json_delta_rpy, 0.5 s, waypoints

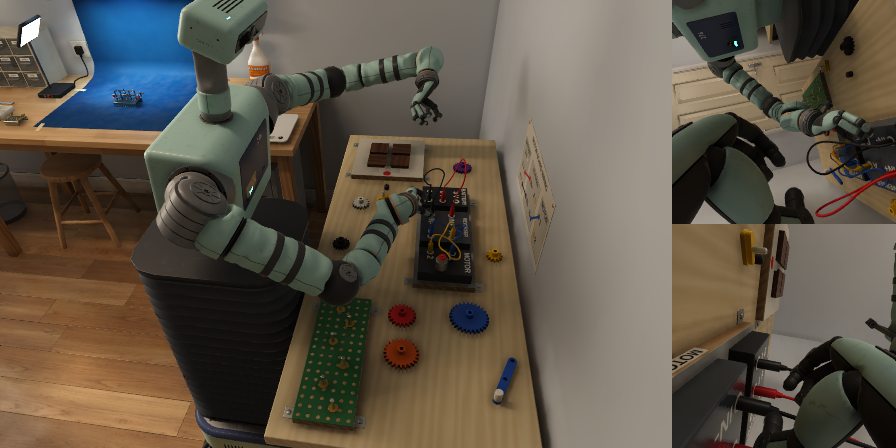R 488 216 82, 72 37 -60, -30 93 21, 14, tips 14 21 90, 14 58 91, 5 37 63. L 481 364 251, 54 -58 -61, 66 74 -13, 14, tips 14 -21 90, 14 -58 92, 5 -37 62. Base. Camera 460 -849 907, -17 75 -64, 98 17 -6

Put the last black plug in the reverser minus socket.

{"right": {"position": {"x": -46.0, "y": -23.3, "z": 75.7}, "rotation": {"roll": 0.1, "pitch": 0.0, "yaw": 0.1}, "grip": 0.17, "thumb": {"thumb_x": 0.1, "thumb_y": -0.1, "thumb_z": 0.0}, "index": {"index_x": -0.3, "index_y": 0.7, "index_z": 0.0}, "middle": {"middle_x": 0.2, "middle_y": 0.3, "middle_z": -0.5}}, "left": {"position": {"x": 0.1, "y": -0.2, "z": -0.2}, "rotation": {"roll": -0.1, "pitch": 0.7, "yaw": 0.1}, "thumb": {"thumb_x": -0.7, "thumb_y": 0.3, "thumb_z": -0.5}, "index": {"index_x": -0.1, "index_y": -0.5, "index_z": 0.0}, "middle": {"middle_x": 0.0, "middle_y": 0.4, "middle_z": -0.6}}}
